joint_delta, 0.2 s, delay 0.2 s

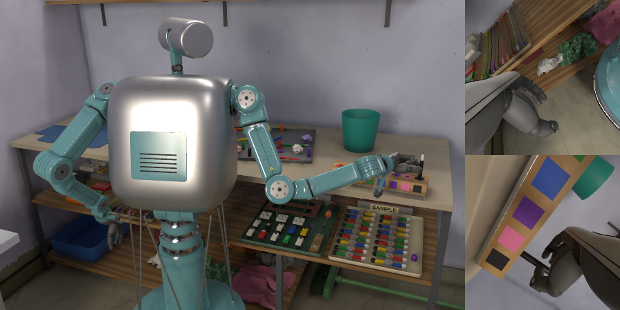R joints -11 16 85 96 79 -34 -133, 161 -805 851, 6 -99 -12, 100 5 4, 9, tips 17 30 106, 18 64 108, 7 43 71. L joints -44 24 -2 104 5 -23 20, 111 323 479, -26 0 -97, -97 0 26, 46, tips 15 -16 124, 21 -77 125, 4 -77 125. Torso joints 185. Base. Camera -1249 -470 1456, 90 19 -38, 19 -98 -4

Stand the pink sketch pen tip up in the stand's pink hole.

R480466501647336399763503t500498500i500501500m499501503 L501500499498500500500501t500500500i500500500m500500500 B500500500
